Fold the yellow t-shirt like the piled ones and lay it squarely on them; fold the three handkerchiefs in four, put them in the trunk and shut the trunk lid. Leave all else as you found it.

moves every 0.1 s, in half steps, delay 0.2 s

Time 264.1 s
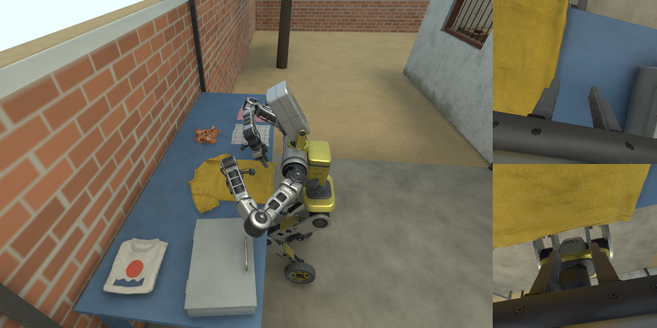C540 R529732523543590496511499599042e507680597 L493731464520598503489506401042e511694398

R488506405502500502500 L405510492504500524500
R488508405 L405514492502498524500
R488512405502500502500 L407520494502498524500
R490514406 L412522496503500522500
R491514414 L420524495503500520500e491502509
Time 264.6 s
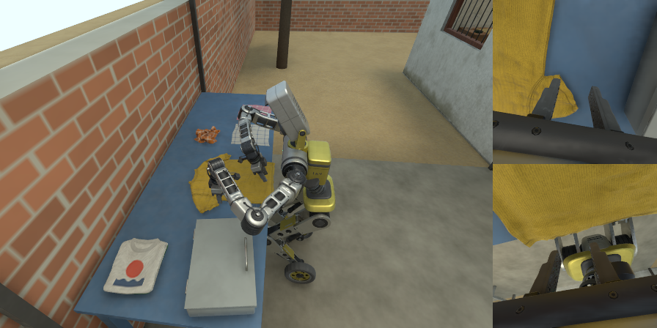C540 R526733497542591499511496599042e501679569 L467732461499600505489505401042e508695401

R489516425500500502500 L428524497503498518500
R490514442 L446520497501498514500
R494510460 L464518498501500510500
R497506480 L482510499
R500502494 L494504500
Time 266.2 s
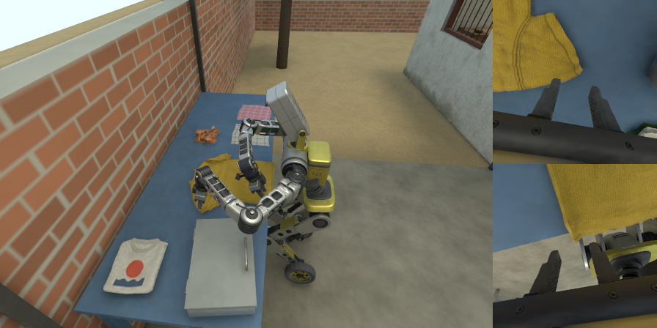C540 R523738473541591501511494599042e504683544 L445739459480598507489505401042e504697403

R506558498e484590499 L500556500499500486500
R506544498e490582501 L500542500
R502528500e496550500 L500528500
R500516500e496532502 L500516500
R500512500e500522504 L500512500
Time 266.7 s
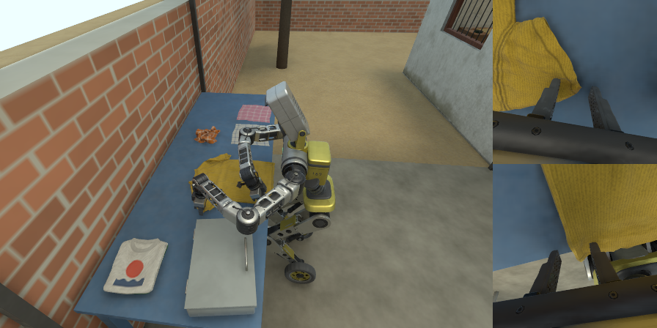C540 R525752472541591501511494599042e501698544 L445752459490599507489506401042e502702405

R500508500e500512502
hold
L500504500500502498500
hold
L500504500500500500500
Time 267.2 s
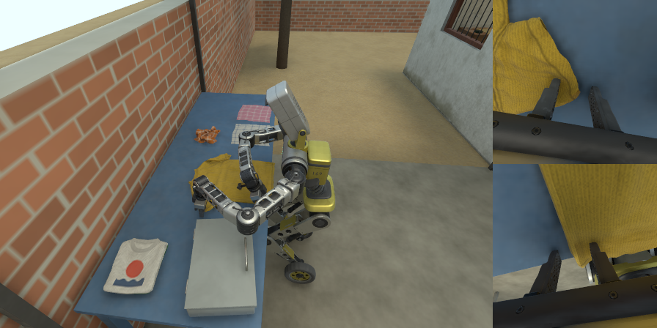C540 R525754472541591500511495599042e501703544 L445755459489599507489505401042e502702405

hold
hold
hold
hold
R500504504500500500460 L500504504500500500460
R500504506500500500460 L500504506500500500460
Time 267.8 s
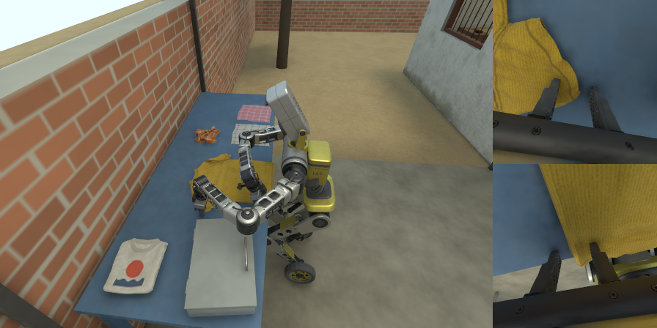C540 R525754472541591500511495599042e501703544 L445755459490599506489505401042e502702405

R501504508500500500478 L501504510502500498460
R501506508 L502504508502500498494
R501506510 L502504508500500500495
R501506512 L501504510
L500504506
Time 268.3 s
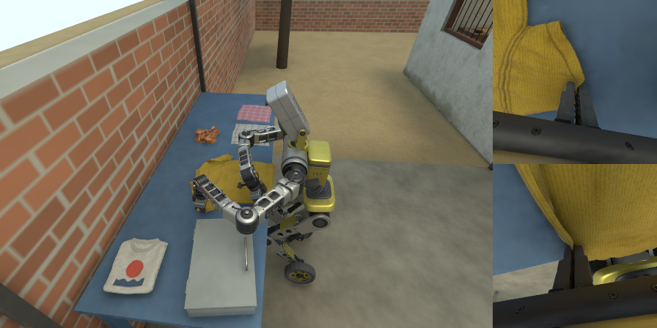C540 R525754473541591500511495599003e500703545 L445755461490599507489506401004e501702406

hold
hold
hold
hold
hold
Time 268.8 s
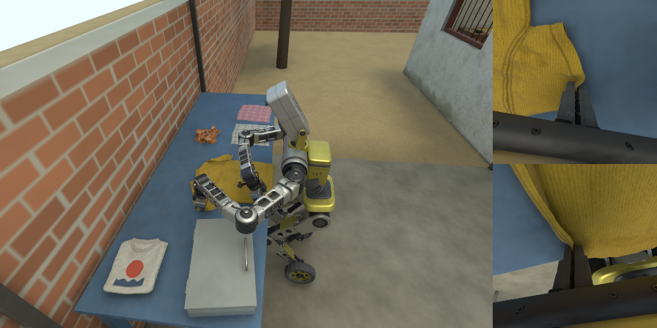C540 R525754474541591500511495599003e500703547 L445755462490599506489505401003e501702407

hold
hold
hold
hold
R498502502 L500492500
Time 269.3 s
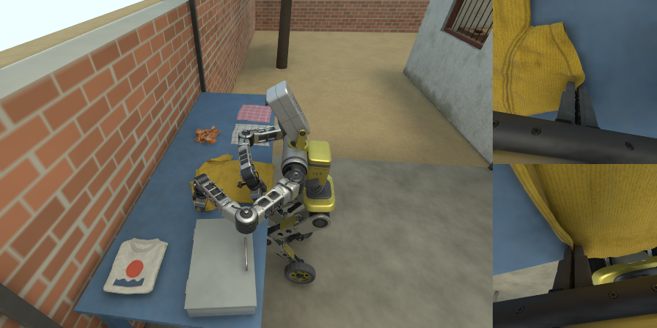C540 R525754474541591500511495599003e500703547 L445755462490599506489505401003e501702407

R498496502 L500480502
R500488504 L500464506
R502482504 L501452510
R500478506 L501446516
R501478510498500500500 L503444522
R501478512 L504446530498500500500
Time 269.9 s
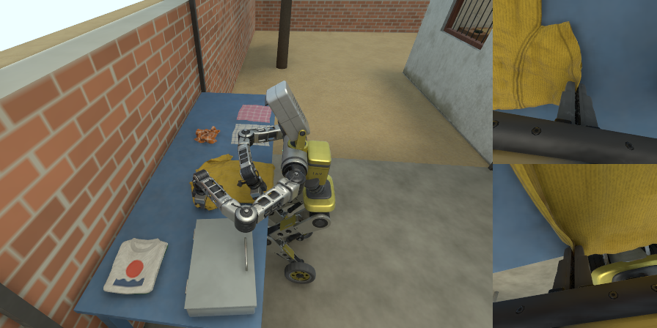C540 R525752475541591500511495599003e500702547 L445748463490599506489505401003e500700407

R501478514496500500500 L504448536
R503480516496500500500 L505452542496500500500
R503482518494500500500 L505456546496500500500
R503484520492500501500 L505462554496500500500e477472542
R501486522492500501500 L506466558496500500500
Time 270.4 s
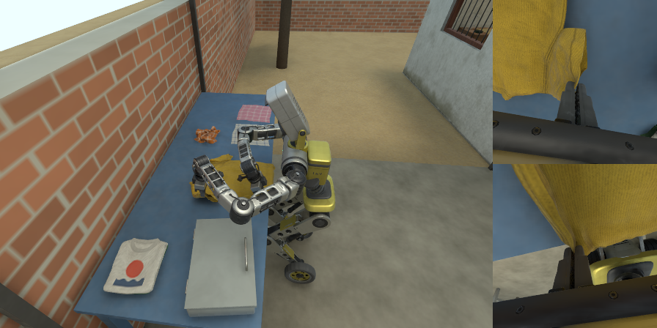C540 R525746478541591498511498599003e499699552 L446733472490599505489504401003e495694413

R502488524492500501500 L508470560494500500500
R504488526490500501500 L508476562494500500500
R504490526486500501500 L508484566494500500500
R504494526486500501500 L506488568494500500500
R504498526486500501500 L506494568492500502500
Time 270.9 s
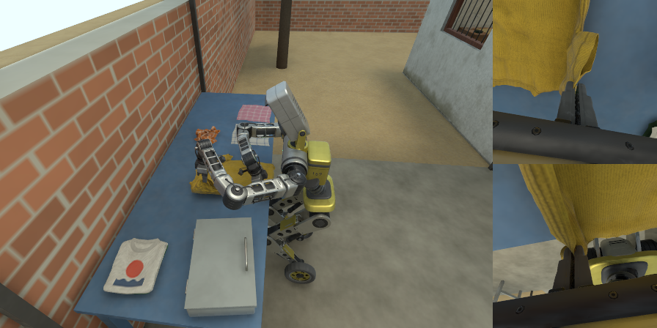C540 R526742484540591490511506599003e497699561 L448725487490599500489499401003e489688427

R502500526486500501500 L508502568492500502500e484484565
R502502526484500503500 L508510566492500501500e488484565
R504504526484500503500 L508514564492500501500e488494567
R503506524484500501500 L508520562492500502500e490502567
R501508522484500501500 L506526558492500502500
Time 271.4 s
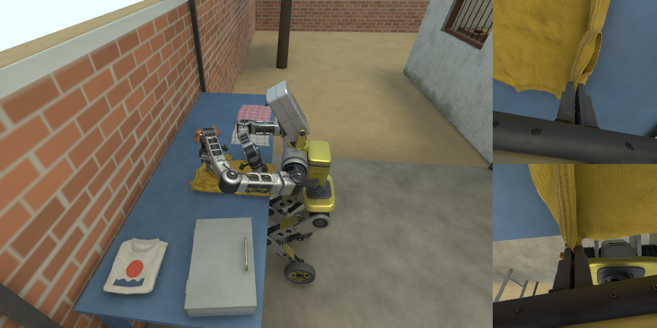C540 R527741492538590478511519597003e497702575 L450724505489599493489492401003e484684444

R501512522484500501500 L505532554492500501500
R503512520486500501500 L505536550492500501500
R503516516488500501500 L505542544494500502500
R501518514490500503500 L504546538494500502500
R501518514490500503500 L504550532494502500500
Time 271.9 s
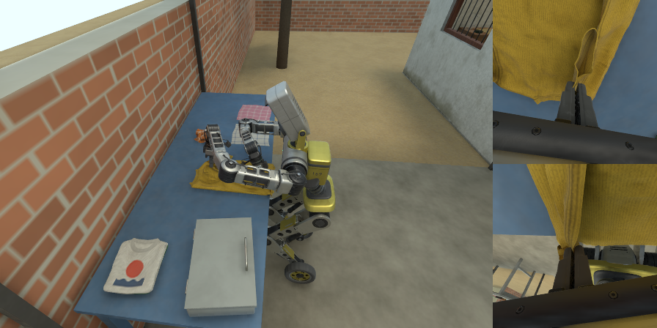C540 R527744498537586465511534594003e500708588 L452731521488598485489484402003e482686461

R503518512492500501500 L504552528
R502520506494498500500 L503550518498500500500
R500518504 L501546510
R500514502498500500500 L500536506e499512510
R498510500 L500526504
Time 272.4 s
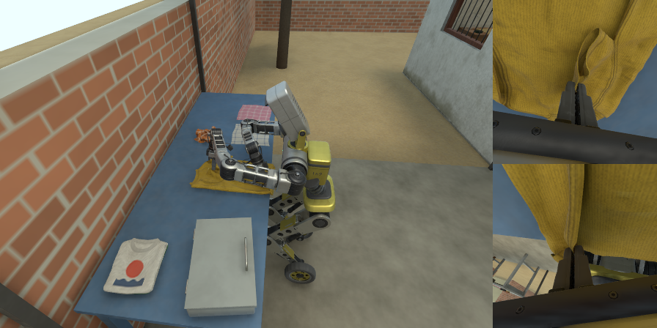C540 R528749501536583458510541591003e503714595 L453744529487597481489480403003e482692470

R500506500 L500514500
hold
hold
L500498500498500500500
hold
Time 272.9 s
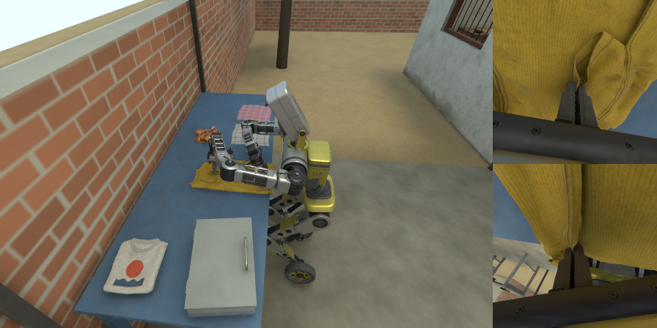C540 R528751501536583457510542590003e503715596 L453751530487597481489480403003e482695471

hold
hold
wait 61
R500498502504500500540 L500500502504500500539
R502496504512500499500 L500498504506500500500
R504494508518500499500 L501498510508500499500
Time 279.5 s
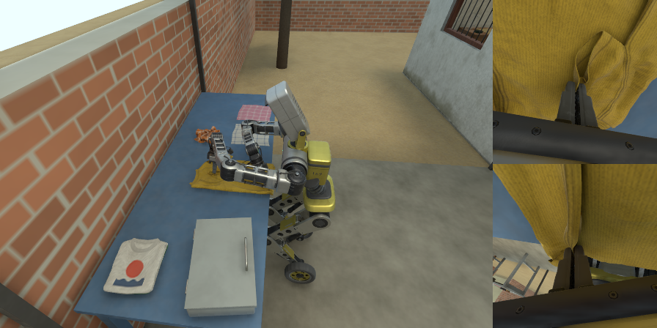C540 R528751501536583457510542590003e503715596 L453750530487597481489479403003e482695472

R507494516524500496500 L503498520512500497500
R508494526530500496500 L504498532516500497500
R508494534534500496500 L504496540518500499500
R506494538530500496500 L505494540518500499500
R504496536524500498500 L504494536514500499500
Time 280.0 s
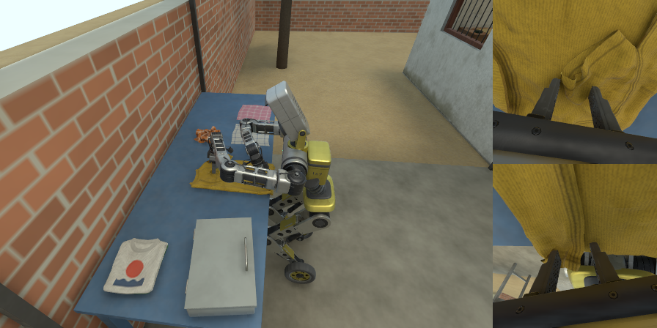C540 R529750505538589473511524596043e501709590 L453750534488599490489489401042e481696471

R504496530516500499500 L504494528508500499500
R503494522512500499500 L503496518504500500500
L501498508
L500498502502500500500
hold
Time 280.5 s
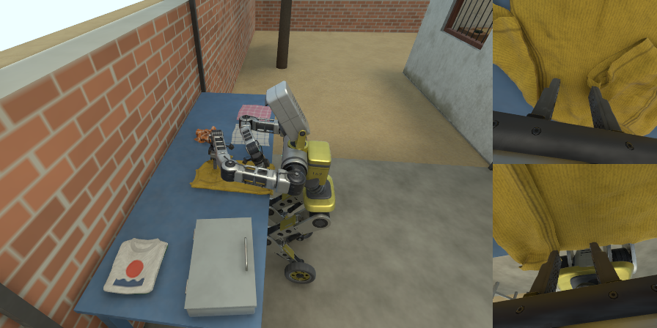C540 R531748513540591491512504599043e500703589 L454748542489599500489499401042e482697473

R500500500
R500498502
R501490512 L499490492500500498500
R502478526 L499476484
R503466540 L500462476500500496500
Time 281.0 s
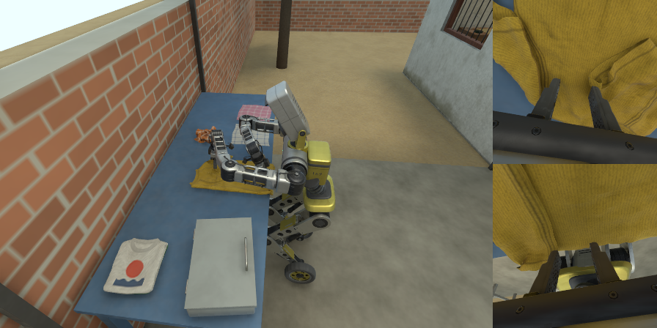C540 R531748513540591492511504599043e500703589 L455748543489599501489500401042e482697473

R503458554 L504456470e498472474
R502456564 L506454462500500494500
R499458572 L511456453498500492500
R495464578 L517464445498500492500
R491472583500500502500 L520472439499500492500
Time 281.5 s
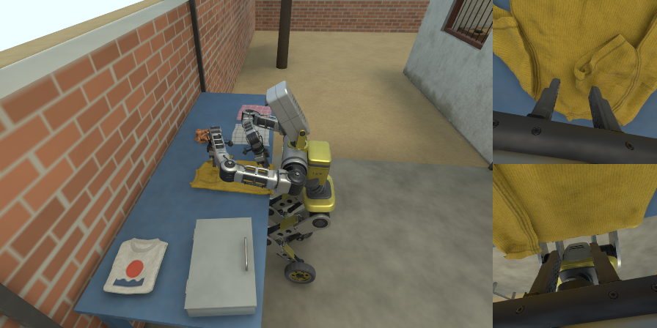C540 R531739525539592492512504599043e505698601 L455738536493600501489500401042e481691467

R481476587500500506500 L530478430499500490500
R474478592501500510500 L537480424497500490500
R468482592501500512500 L545480425497500490500e509494427
R462486591503500514500 L552484431499500488500e514492429
R455488581503500514500 L558488442499500488500
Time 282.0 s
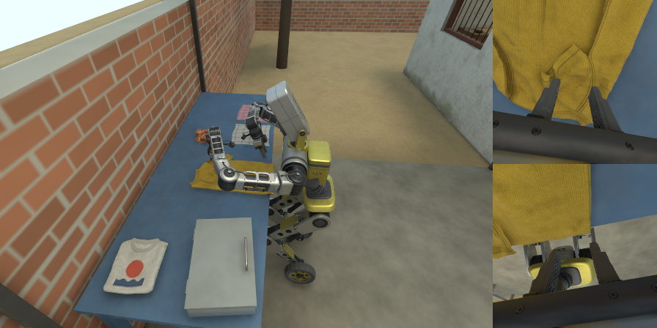C540 R527731548535593491512505599043e520697622 L462731518500600500488500401042e482690450

R452492567503500514500e552490533 L563492456497500488500e513492455
R447498555503500514500e537488522 L570496474497500486500e514480469
R443500546503500516500e523496513 L577500487497500484500e509484481
R434502540501500516500e514492507 L590502496497500482500e503496492
R426504539503502518500e510490503 L600502502499500482500e500502498
